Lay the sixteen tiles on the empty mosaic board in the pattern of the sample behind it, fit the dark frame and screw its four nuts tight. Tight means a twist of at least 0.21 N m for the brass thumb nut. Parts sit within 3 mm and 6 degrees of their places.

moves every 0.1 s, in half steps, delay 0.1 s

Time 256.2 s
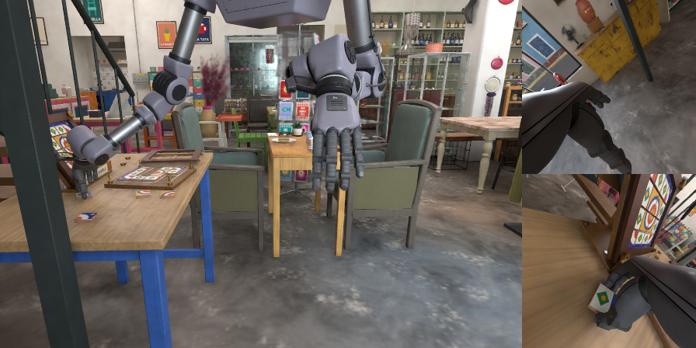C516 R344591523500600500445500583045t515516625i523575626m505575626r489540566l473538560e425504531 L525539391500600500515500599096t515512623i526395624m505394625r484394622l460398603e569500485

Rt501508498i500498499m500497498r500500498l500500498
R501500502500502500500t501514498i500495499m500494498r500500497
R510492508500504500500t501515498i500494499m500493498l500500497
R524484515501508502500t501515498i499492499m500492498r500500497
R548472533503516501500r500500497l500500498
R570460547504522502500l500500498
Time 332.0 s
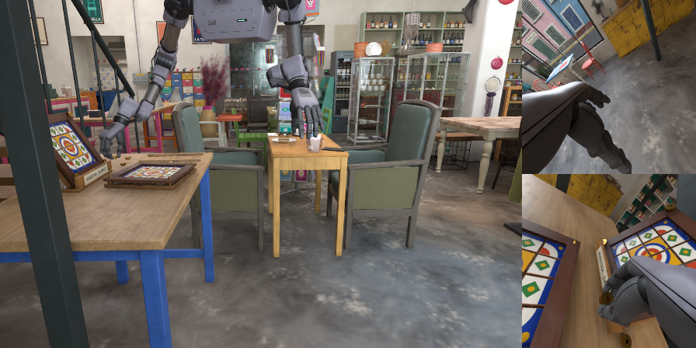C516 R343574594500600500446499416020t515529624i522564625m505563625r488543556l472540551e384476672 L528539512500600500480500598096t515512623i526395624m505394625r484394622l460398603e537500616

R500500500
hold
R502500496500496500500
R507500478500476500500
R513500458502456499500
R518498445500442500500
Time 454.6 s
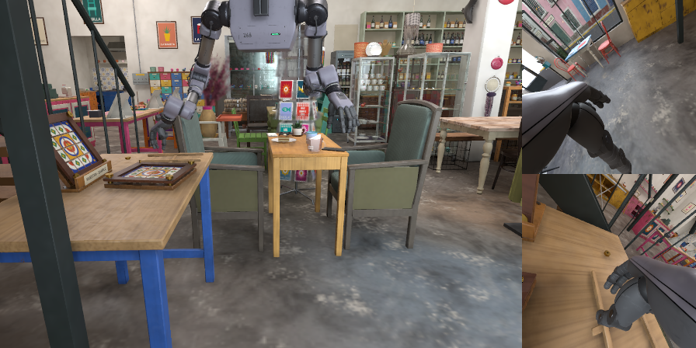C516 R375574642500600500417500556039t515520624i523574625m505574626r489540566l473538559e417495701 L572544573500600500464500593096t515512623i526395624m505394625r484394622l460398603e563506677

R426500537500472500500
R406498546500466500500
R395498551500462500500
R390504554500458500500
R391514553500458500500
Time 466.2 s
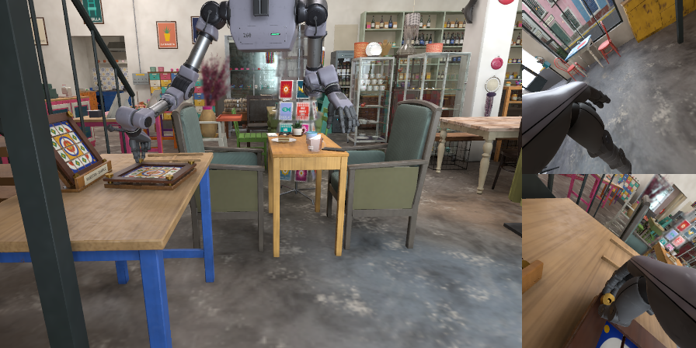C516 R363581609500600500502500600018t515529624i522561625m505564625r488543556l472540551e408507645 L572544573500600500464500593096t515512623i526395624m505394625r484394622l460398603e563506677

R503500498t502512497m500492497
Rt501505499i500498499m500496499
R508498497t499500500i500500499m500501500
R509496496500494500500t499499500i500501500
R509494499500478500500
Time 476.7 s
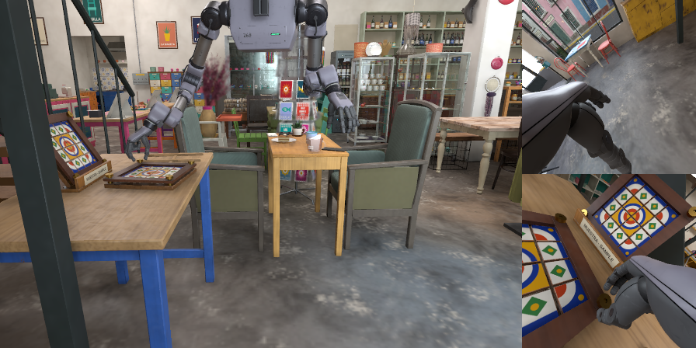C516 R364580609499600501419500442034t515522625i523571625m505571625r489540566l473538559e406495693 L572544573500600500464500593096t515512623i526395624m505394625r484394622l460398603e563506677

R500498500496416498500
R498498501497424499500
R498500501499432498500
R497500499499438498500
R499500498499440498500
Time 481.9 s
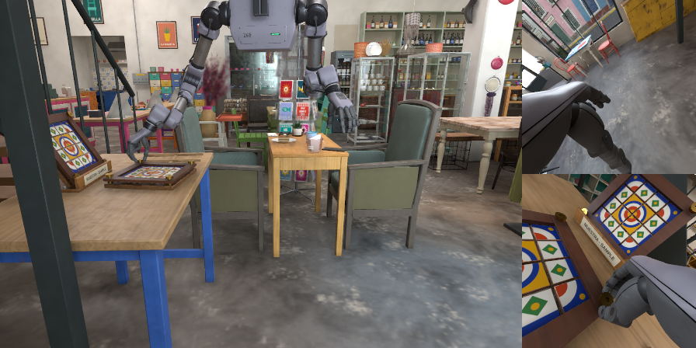C516 R364582609501600499403500477020t514527624i522563626m505562626r488543556l472540551e415504685 L572544573500600500464500593096t515512623i526395624m505394625r484394622l460398603e562506677

R503500501503610501500
R503500501503610501500
R503500501503610501500
R503500501502608499500
R503500501502608499500
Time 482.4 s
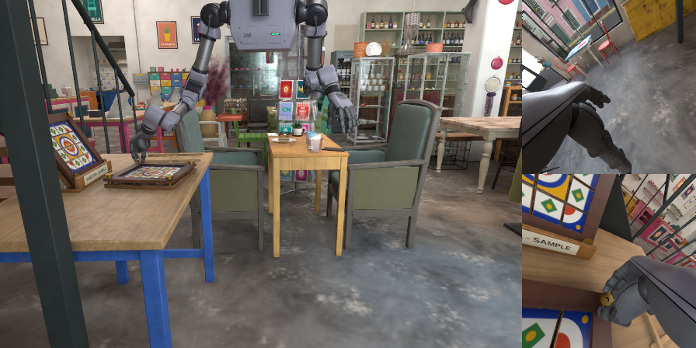C516 R364582609499600499426500567020t515527624i522562626m505562626r488543556l472541551e417510661 L572544573500600500464500593096t515512623i526395624m505394625r484394622l460398603e562506677

R503500501503606498500
R503500498503600498500
R503500498502576499500
R503498498502544499500
R503500498502520499500
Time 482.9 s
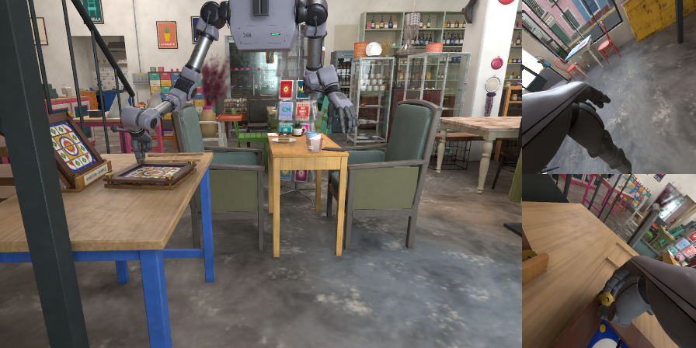C516 R364582609499600499496501600020t515527624i522562626m505562626r488543556l472541551e409507646 L571544573500600500464500593096t515512623i526395624m505394625r484394622l460398603e563506677

Rt501514496m500493497
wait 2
Rt501509498i500494498m500495498
Rt500502500i500499500m500499500
R502498499t500499500i500501500m500501500
R502498499499496498500
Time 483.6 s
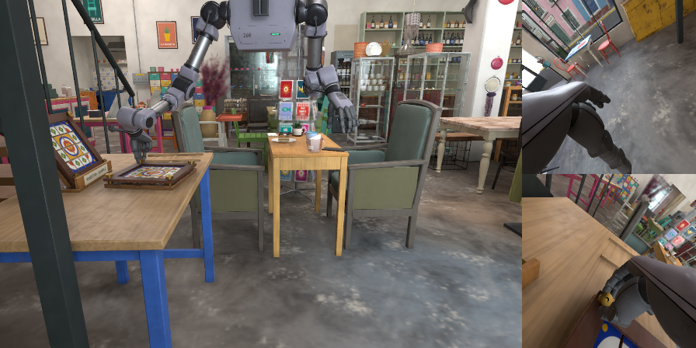C516 R364582609500600500501500600022t515526625i522564626m505563626r488543556l472541551e409507645 L572544573500600500464500593096t515512623i526395624m505394625r484394622l460398603e563506677

R502496499499480498500t500499500m500501500
R502492499500458500500t500499500i500501500
R500494500500430500500t500496500i500503500m500504500
R500496500500406500500t500495500i501507499m500508499r500498504l500499503
R500498500500396500500t500497500i501507499r500497506l501498505
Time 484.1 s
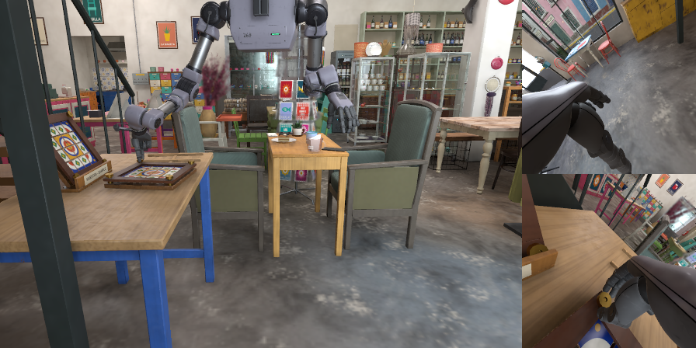C516 R364580609501600500456500590030t515523625i522568626m505567626r488543556l472540551e414510654 L572544573500600500464500593096t515512623i526395624m505394625r484394622l460398603e563506677

R500500500501394502500t501500500i500504500r500497506l501497505
R498500501498392501500t500501500i500501500m500501500r500499506l500498505
R501500502498392501500i500498500l500499504
R499500503498392501500r500500503
R500500500498392501500r500500502
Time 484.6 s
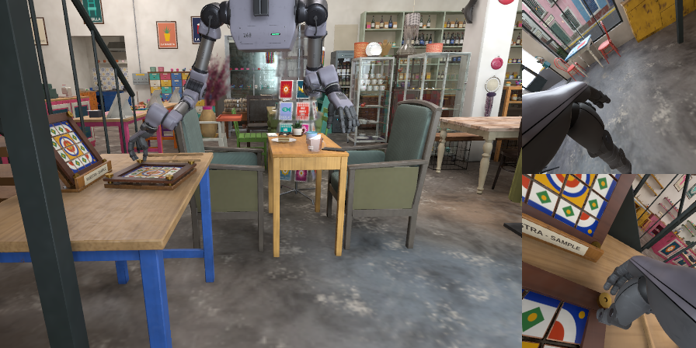C516 R364580609500600501402500517034t515522625i523571625m505571625r489540565l473537559e417507677 L572544573500600500464500593096t515512623i526395624m505394625r484394622l460398603e563506677

R499500498497392499500
R500500500499394498500
R500500500499392498500
R500498500499394498500
R500498500497408499500
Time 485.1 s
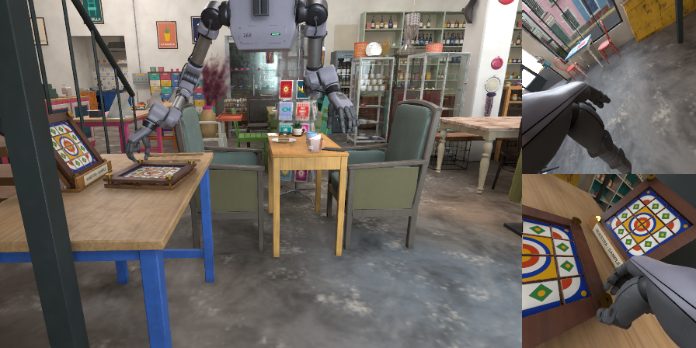C516 R364580609500600502429501430034t515522625i523571625m505571625r489540566l473537559e405494694 L572544573500600500464500593096t515512623i526395624m505394625r484394622l460398603e563506677

R498500501496418498500
R498500501498426497500
R496498501499434498500
R497498499500438500500
R498500501502440499500
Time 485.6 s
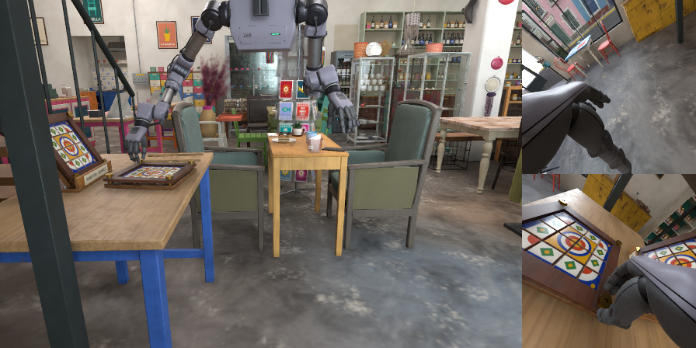C516 R364580609499600500486500401034t515522625i523571625m505571625r489540566l473537559e392484693 L572544573500600500464500593096t515512623i526395624m505394625r484394622l460398603e563506677

R500500500502442499500
R499500498501440497500
R500500500501440497500
R501498497501436497500
R500500500501426497500
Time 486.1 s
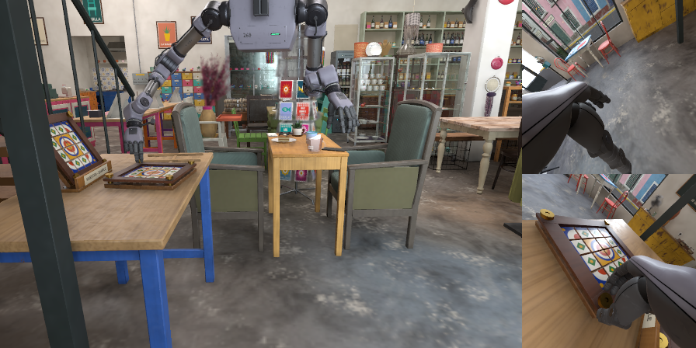C516 R364581609499600500539501408034t515522625i523571625m505571625r489540566l473537559e382478683 L572544573500600500464500593096t515512623i526395624m505394625r484394622l460398603e563506677

R500502500501418497500
R499502498501436497500
R502504499502466496500
R501504502503488498500
hold
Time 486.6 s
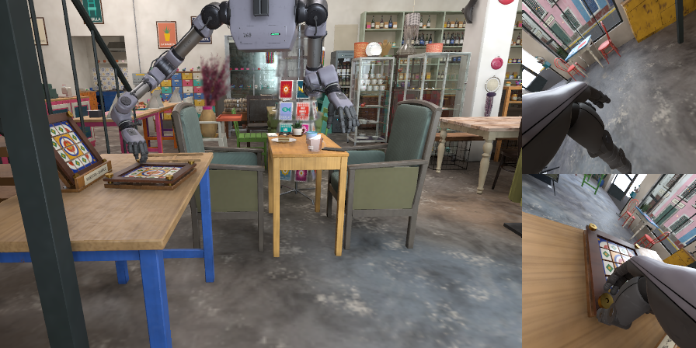C516 R364582609500600500575500434034t515522625i523571625m505571625r489540566l473537559e383484673 L572544573500600500464500593096t515512623i526395624m505394625r484394622l460398603e562506677

hold
R500500500500500500500t500502500i500499500m500498500
Rt500506500i500495500m500495500
hold
Rt500505500i500495500m500495500
Rt500499500i500495500m500495500
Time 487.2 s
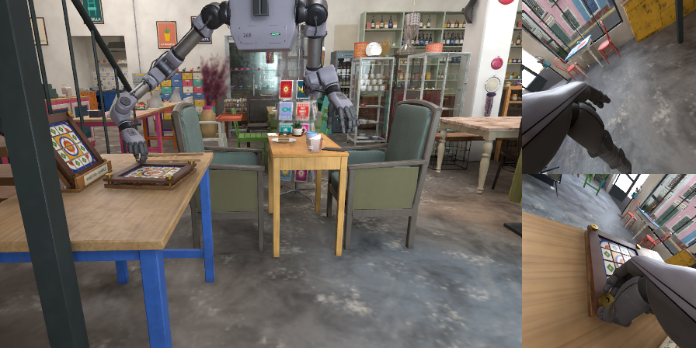C516 R364582609500600500575500434025t515526625i522566625m505566625r489540566l473537559e383484673 L572544573500600500464500593096t515512623i526395624m505394625r484394622l460398603e563506677

Ri500495500m500495500
Ri500495500m500495500
Ri500499500m500495500
Rt501508498i500498499m500499499
Rt501514497i500496498m500497498r500500497l500501498
R498500501500502500500t501516496i500494498m500496497l500500497
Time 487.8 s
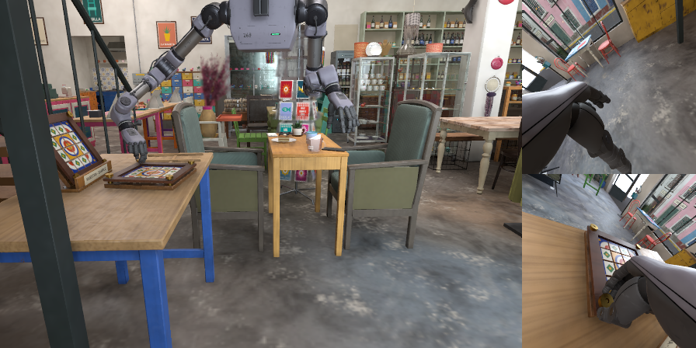C516 R364582609500600500575500434022t515526624i522562625m505562625r489540566l473538559e383484673 L572544573500600500464500593096t515512623i526395624m505394625r484394622l460398603e563506677

R498500501500518500500t501514497m500494497r500500497
R498500501500540500500r500500497l500500498
R498500501500566500500i499493498r500500497l500500498
R498500501501582502500t502514497i499492498m500493498l500500498
R498500501501582502500m500493497r500500497l500500498
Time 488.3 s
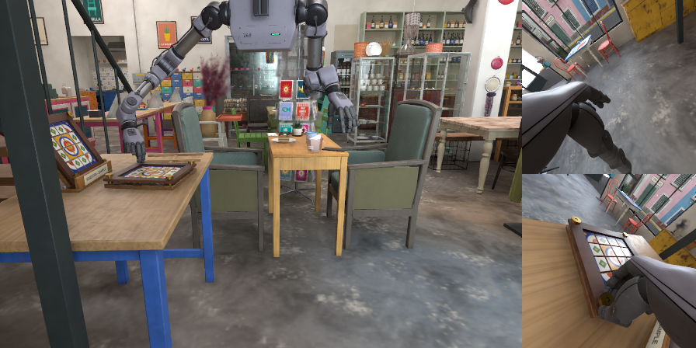C516 R364582609500600501542501409020t514528624i522563625m505563625r489540561l473538555e382480682 L572544573500600500464500593096t515512623i526395624m505394625r484394622l460398603e563506677

R498500501498572501500m500492497l500501498
R498500501498564501500r500501497l500501498
R498500501498560501500
R498500501498560501500
R500500500499562503500r500501499l500501499
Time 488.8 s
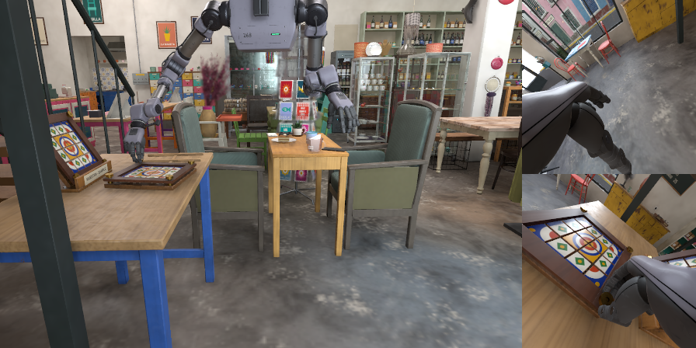C516 R364582609501600501486501401020t515528624i522563626m505562625r488541557l473539552e392484692 L572544573500600500464500593096t515512623i526395624m505394625r484394622l460398603e563506677

R500500500499564503500
R498500501499570503500
R498502501499580503500
R499502503499590503500
R499500503499598503500
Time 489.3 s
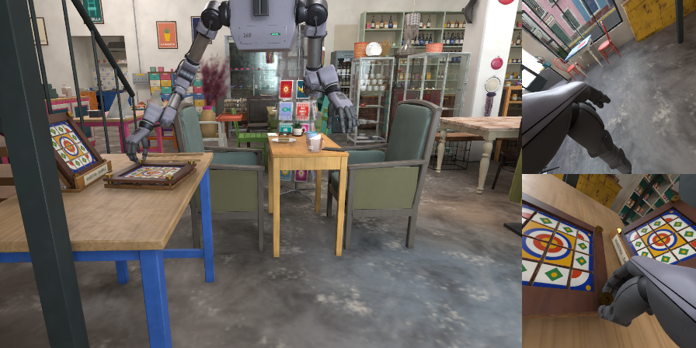C516 R364582609500600500429500430020t514528625i522563626m505563625r488542556l472539552e406494694 L572544573500600500464500593096t515512623i526395624m505394625r484394622l460398603e562506677

R499500503501606502500
R499500503501608502500
R499500503501610502500
R501500502503610501500
R501500502503608501500
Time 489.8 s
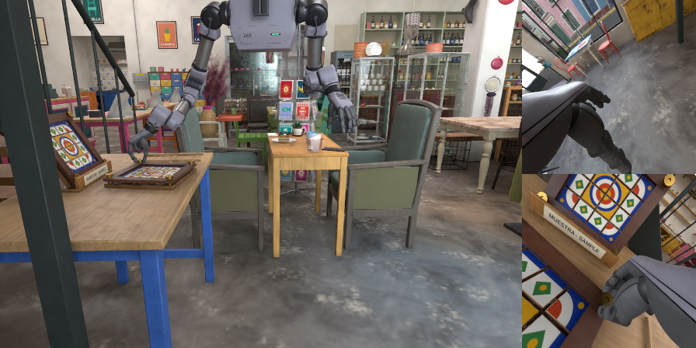C516 R364582609500600499401500516020t515528625i522563626m505562625r488542556l472539552e417507678 L572544573500600500464500593096t515512623i526395624m505394625r484394622l460398603e562506677

R501500502503610501500
R502500503502608499500
R501500502502608499500
R503500501503606498500
R503500501503604498500
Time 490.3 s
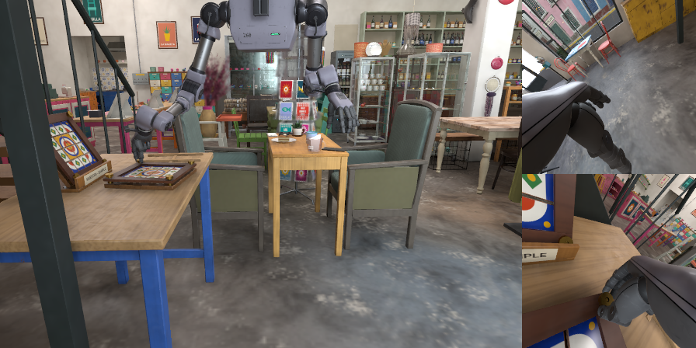C516 R364582609500600499456501590020t515527625i522563626m505562625r488542556l472539552e414510655 L572544573500600500464500593096t515512623i526395624m505394625r484394622l460398603e562506677

R503500501502588499500
R503500501502560499500
R503500501502530499500
hold
hold
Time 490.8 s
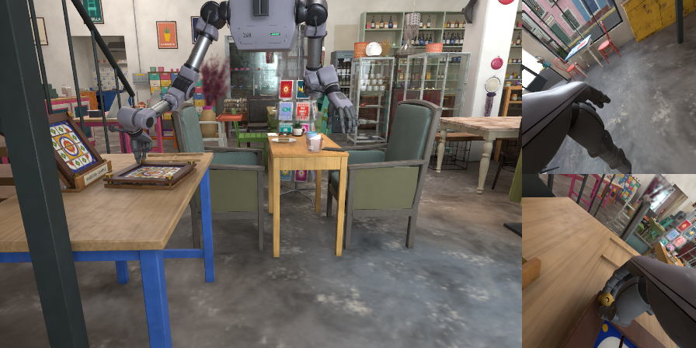C516 R364582609499600500501500600020t514527625i522562626m505562625r488542556l472539552e409507646 L572544573500600500464500593096t515512623i526395624m505394625r484394622l460398603e563506677

Rt502513497m500494498r500501499l500501499
R502500499t501506499i500497499m500497499
Rt500499500i500501500m500501500r500499500l500499500
R502498499500496500500r500499501l500499501
R502496499500478500500t500499500i500501500
R502494499500456500500m500501500
R500494500500426500500t500498500i500501500m500502500
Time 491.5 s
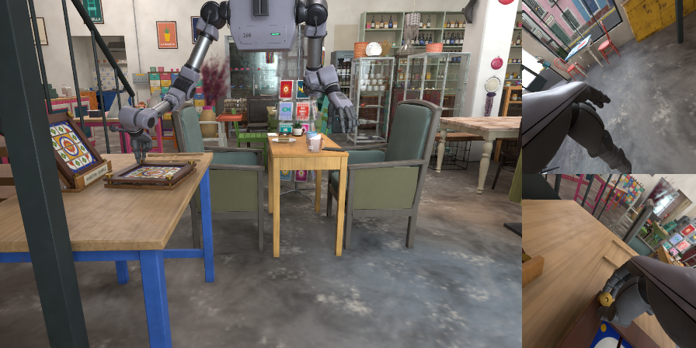C516 R364581609500600500486500599024t515526625i522565626m505563625r488542557l472539552e411508648 L572544573500600500464500593096t515512623i526395624m505394625r484394622l460398603e563506677

R497494499500402500500t500495500i501506500m500507500r500500501l500500501
R500498500500388500500t500496500i501507499m500507500r500499505l500499504
R500500500500388500500t500498499r500499505l500498505
R500500500500388500500t500501500i500502500r500499506l500499505
R500500500498386501500i500499500r500499505l500499504
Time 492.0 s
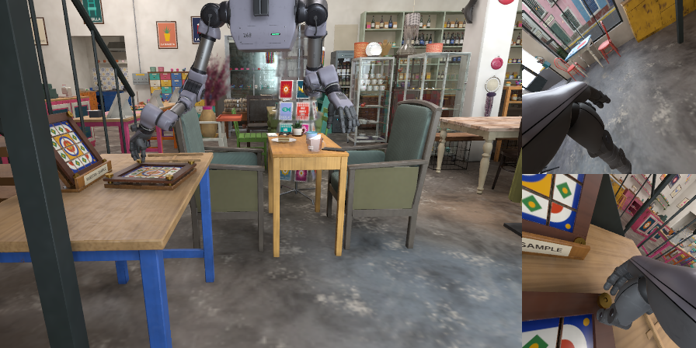C516 R364580609501600501412500547035t514522624i523572625m505571626r489541562l473538557e418510669 L572544573500600500464500593096t515512623i526395624m505394625r484394622l460398603e563506677

R502500499498386501500
R503502501497388499500
R502504499497390499500r500500501
R501504502497400499500
R501504502497430499500
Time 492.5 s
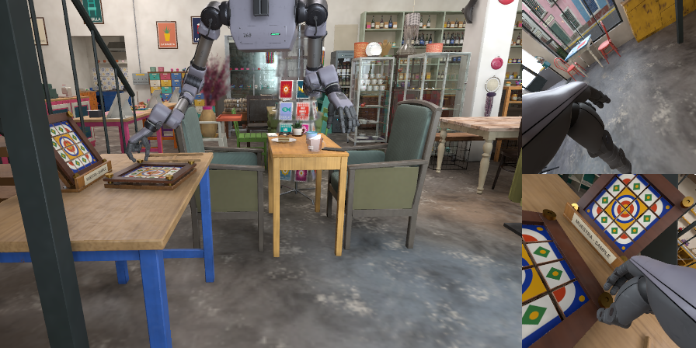C516 R364581609500600501411500454033t515523625i523571625m505571626r489540566l473537559e411499690 L572544573500600500464500593096t515512623i526395624m505394625r484394622l460398603e563506677

R500504500497462499500
R500504500
hold
hold
hold
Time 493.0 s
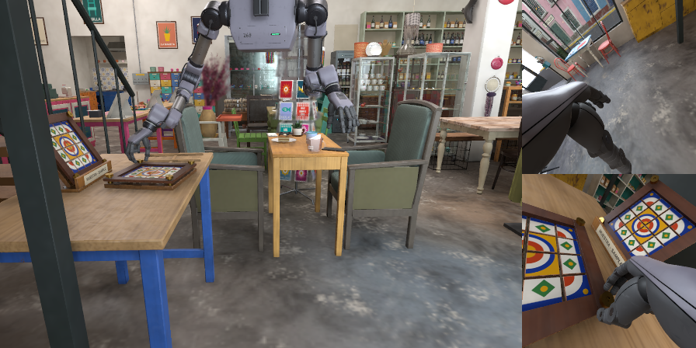C516 R364582609500600500420500440033t515523625i523571625m505571626r489540566l473537559e408497693 L572544573500600500464500593096t515512623i526395624m505394625r484394622l460398603e563506677

Rt500503500i500499500m500498500
Rt500507500i500496500m500494500
Ri500496500
R499500498t500506500i500496500m500494500
Rt500501499i500495500m500494499
Rm500499499
R500500500i500495500
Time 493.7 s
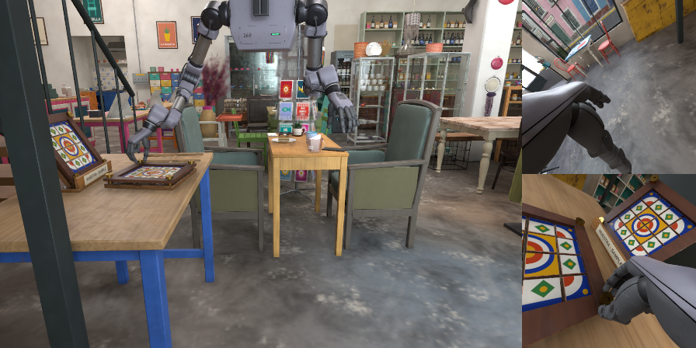C516 R364582609500600500420500440023t514527625i522564625m505565625r489540566l473537559e408497692 L572544573500600500464500593096t515512623i526395624m505394625r484394622l460398603e563506677

Rt501508498i500498499m500497498
Rt502519495i500494498m500491497r500500498l500501498
Rt503524493i499491497m500488496r500500497l500500497
Ri499490497
Rt502521493r500500497l500500498
Rr500500497l500500498
Rl500500498
